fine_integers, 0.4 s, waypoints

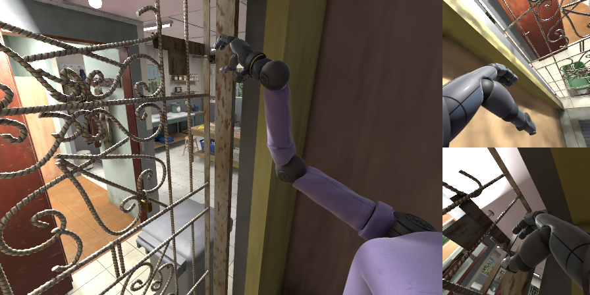R 516 -468 1900, 70 -67 -25, 18 -18 97, 53, tips 16 6 105, 26 74 107, 7 74 107. L 457 254 1802, 0 0 -100, -100 0 0, 83, tips 17 11 104, 26 -92 107, 7 -92 107. Camera 419 205 1842, 13 -94 -32, -99 -14 2
51648,-46839,190048,17192,7246,5655,5320,1623,556,10539,2632,7436,10675,718,7436,10675,45744,25397,180171,22208,-22185,-34,8260,1676,1078,10424,2632,-9175,10657,718,-9175,10657

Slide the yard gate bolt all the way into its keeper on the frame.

50860,-46410,189956,17220,7241,5563,5295,1656,595,10553,2632,7446,10694,718,7470,10685,45754,25451,180175,22206,-22201,-11,8260,1676,1078,10424,2632,-9175,10657,718,-9175,10657
